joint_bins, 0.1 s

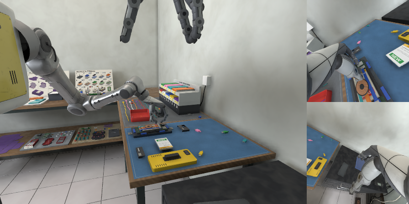R joints 94 52 -54 116 -104 101 -101, 515 -68 409, 0 0 -100, 100 0 0, 104, tips 9 -10 133, 25 112 135, 7 113 135, -11 113 131. L joints 1 40 -8 123 26 -75 38, 545 384 52, 6 -14 -99, -99 -15 -3, 4, tips 17 -36 122, 19 -65 124, 7 -48 80, -11 -43 72. Torso joints 742. Base. Camera 491 -381 364, 4 97 -25, 100 -4 -2

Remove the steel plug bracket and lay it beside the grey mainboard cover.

128 128 128 128 128 128 128 255 128 128 128 128 128 128 128 128 128 128 128 128 127 126 128 125 126 130 129 9 128 128 128 128 128 128 128 128 128 128 128 128 128 128 128 128
